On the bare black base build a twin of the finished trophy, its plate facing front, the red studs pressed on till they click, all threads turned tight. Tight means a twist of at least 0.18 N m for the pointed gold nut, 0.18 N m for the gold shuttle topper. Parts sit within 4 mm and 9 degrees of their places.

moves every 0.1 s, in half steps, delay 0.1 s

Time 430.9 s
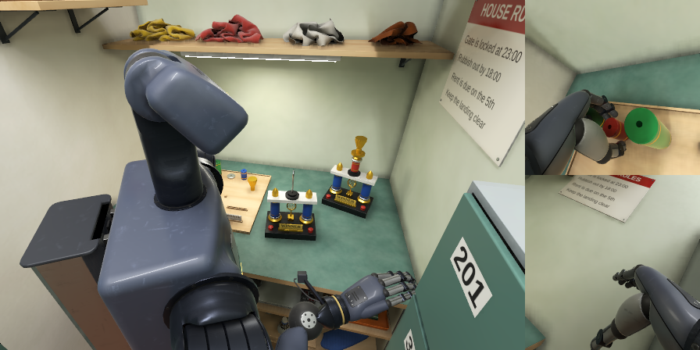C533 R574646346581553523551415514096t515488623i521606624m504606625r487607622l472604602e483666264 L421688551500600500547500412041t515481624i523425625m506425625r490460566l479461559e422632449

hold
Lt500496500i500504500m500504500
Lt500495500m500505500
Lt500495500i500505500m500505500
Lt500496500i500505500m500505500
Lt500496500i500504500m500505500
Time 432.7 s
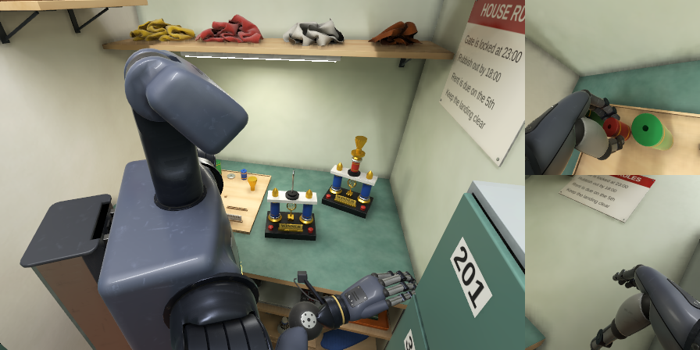C533 R573646346581553523551415514096t515488623i521606624m504606625r487607622l472604602e483666264 L420681551500600500548500412023t516472624i524435625m506434625r491460560l479461554e419630449

L500478500m500511495l500499498
L500488500
Lm500511496r499499499l500499499
hold
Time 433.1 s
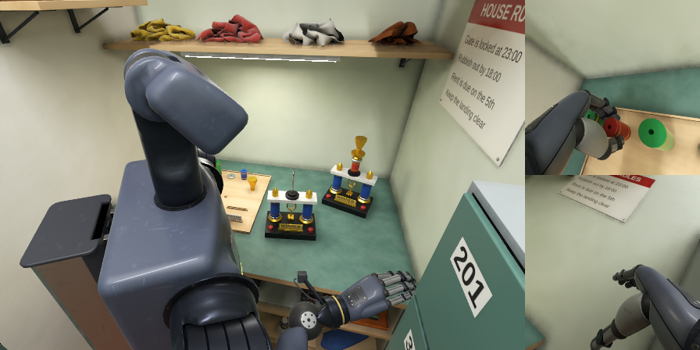C533 R574646346581553523551415514096t515488623i521606624m504606625r487607622l472604602e483666264 L421677551500600500547500412022t516473624i524435625m506435625r491459557l479460552e419629449

hold
L502474496500502500500r500499499l500499499
L508446492500504500500
L523424482500512500500e473488492
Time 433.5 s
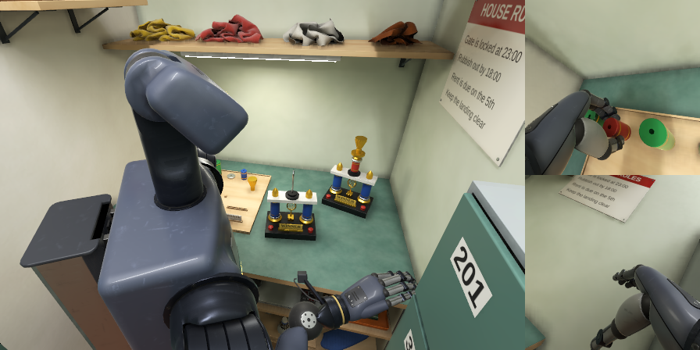C533 R574646346581553523551416514096t515488623i521606624m504606625r487607622l472604602e483666264 L421673551500600500547500411022t516473624i524435625m506434625r490458556l478458551e417629449

L541418466500520500500
L558432449500528500500
L572450438500534500500
L578462434498538499500
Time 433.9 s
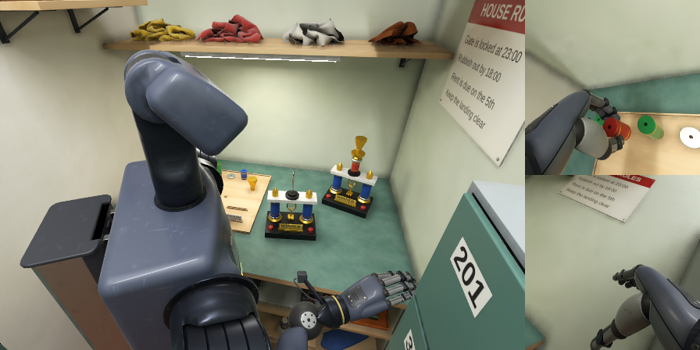C533 R573646346581553523551415514096t515488623i521606624m504606625r487607622l472604602e483667264 L431658542500600501531501405022t516472624i524435625m506434625r490458556l478458551e411630444

L580466433498540499500
L580468433498540499500e484504482
L578470432498538499500
L578468432498538499500
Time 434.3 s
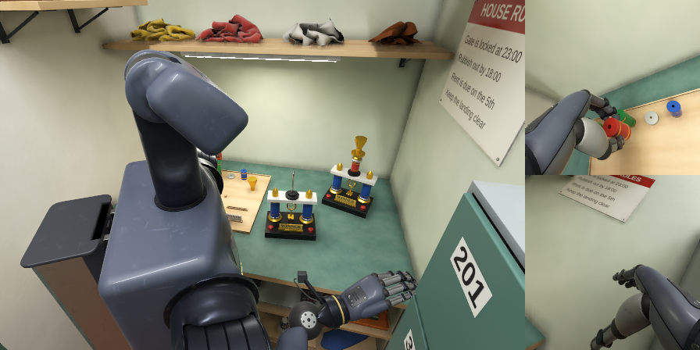C533 R574646346581553523551415514096t515488623i521606624m504606625r487607622l472604602e483666264 L448650528500600501503501400022t516472624i524435625m506434625r490458556l478458551e408632440

L580470433498540499500
L582470434498540499500
L580468433498538499500
L580466433498538499500e503488512
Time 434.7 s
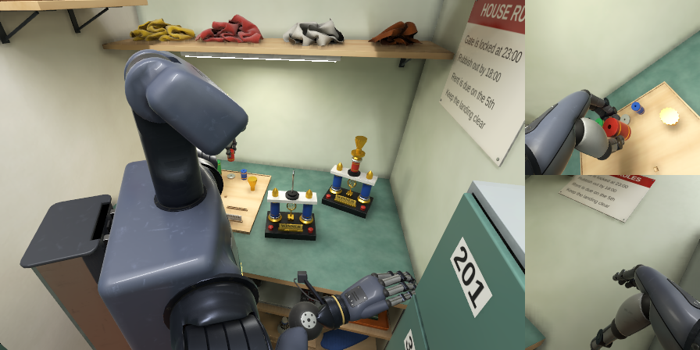C533 R574646346581553523552415514096t515488623i521606624m504606625r487607622l472604602e483666264 L465644514500600501475500403022t516472624i524435625m506434625r490458556l478458551e408632440

L580468433498540499500
L580468433498540499500
L580468433498540499500
L582468434498540499500
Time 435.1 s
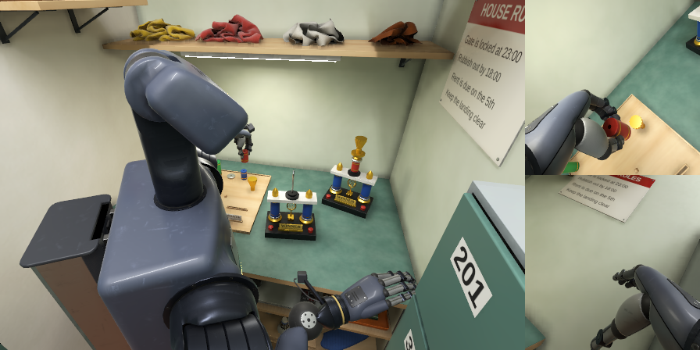C533 R573646346581553523551415514096t515488623i521606624m504606625r487607622l472604602e483666264 L482637499500600500448500415022t516472624i524435625m506434625r490458556l478458551e411629444

L581468431498538499500
L580466433498538499500e521468540
L580466433498538499500
L580468433498538499500
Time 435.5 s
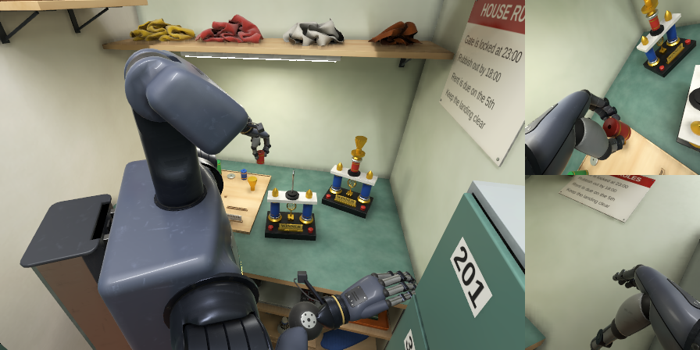C533 R574646346581553523551415514096t515488623i521606624m504606625r487607622l472604602e483666264 L499630485499600500426499433022t516472624i524435625m506434625r490458556l478458551e416622453

L580468433499538497500
L577468436499538497500
L573470440498536499500
L558476454498528499500
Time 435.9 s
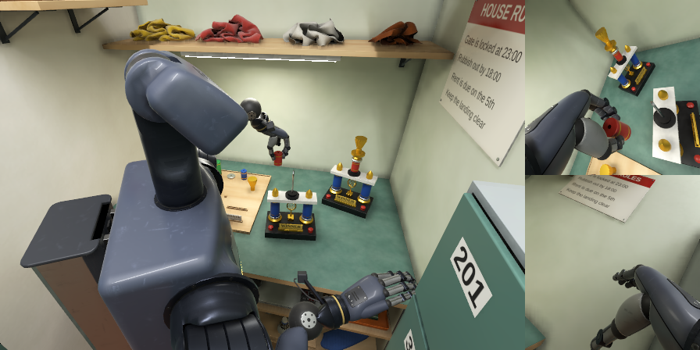C533 R574646346581553523551415514096t515488623i521606624m504606625r487607622l472604602e483666264 L516623470499600500410499457022t516472624i524435625m506434625r490458556l478458551e424610463

L539484467499518497500
L522490481499510497500
L510494491499506497500
L505498498
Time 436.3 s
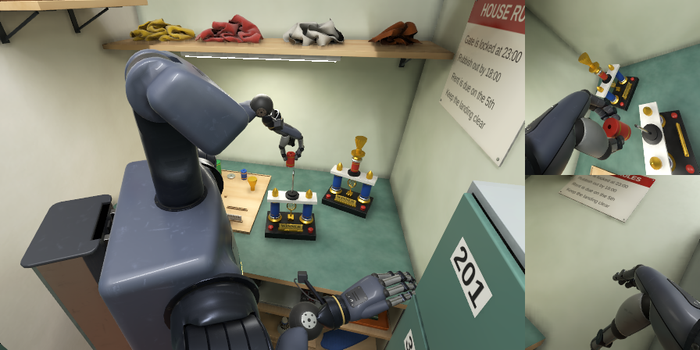C533 R574646346581553523552415514096t515488623i521606624m504606625r487607622l472604602e483666264 L524620464499600500405499468022t516472624i524435625m506434625r490458556l478458551e428603466

hold
hold
hold
L506504483
